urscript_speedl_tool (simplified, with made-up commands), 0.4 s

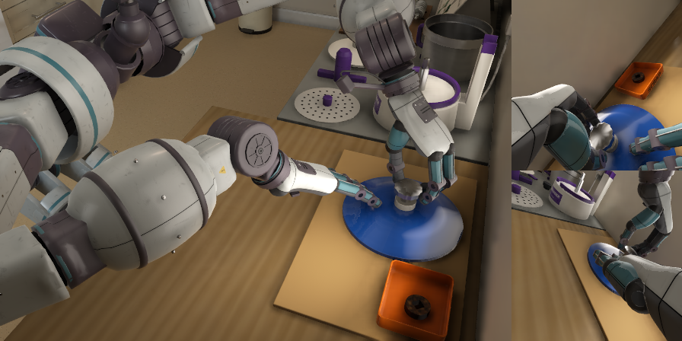R 88 653 642, 4 100 0, 95 -4 31, 35, tips 73 128 92, 38 177 120, 5 189 127. L 276 592 678, 0 100 0, -67 0 75, 34, tips 19 -32 152, 29 -94 155, 6 -79 152. Base. Camera 676, 0 64 77, 100 1 0

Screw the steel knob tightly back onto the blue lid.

right: speedl(in_tool([0.000, 0.000, 0.000, 0.00, 0.00, 0.00]), a=5)
right: rq_move(183)
right: set_thumb([0.000, 0.000, 0.000])
right: set_index([0.000, 0.000, 0.000])
right: set_middle([0.003, 0.004, -0.005])
left: speedl(in_tool([0.005, -0.010, -0.002, 0.00, 0.00, -0.78]), a=5)
left: rq_move(147)
left: set_thumb([0.005, 0.029, 0.001])
left: set_index([0.000, -0.017, 0.000])
left: set_middle([0.000, -0.032, 0.004])
set_base([0.000, 0.000, 0.000])
